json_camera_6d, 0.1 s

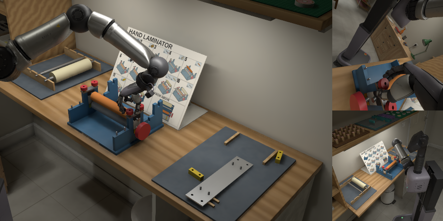R -126 1 1433, -2 84 54, -97 -15 21, 29, tips 13 18 105, 20 60 106, 5 60 105, -8 34 56. Base. Camera 1779, 2 -84 -54
{"arm": {"position": [-0.126, 0.001, 1.433], "rotation": [-0.261, 0.516, -0.816, -0.965, -0.154, 0.211], "gripper": 0.029, "thumb": [0.013, 0.018, 0.105], "index": [0.020, 0.060, 0.106], "middle": [0.005, 0.060, 0.105], "ring": [-0.008, 0.034, 0.056]}, "base": [0.000, 0.000, 0.000]}

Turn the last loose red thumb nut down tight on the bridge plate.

{"arm": {"position": [-0.126, 0.000, 1.434], "rotation": [-0.002, 0.540, -0.842, -1.000, -0.019, -0.011], "gripper": 0.029, "thumb": [0.013, 0.018, 0.105], "index": [0.020, 0.061, 0.106], "middle": [0.005, 0.060, 0.105], "ring": [-0.008, 0.034, 0.056]}, "base": [0.000, 0.000, 0.000]}
